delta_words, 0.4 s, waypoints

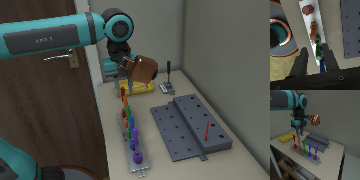R -68 408 610, 0 100 -1, 98 0 20, 30. Camera 597, -4 56 83, 100 8 0

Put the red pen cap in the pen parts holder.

R left 15 down 32 away 71 tipaway 0
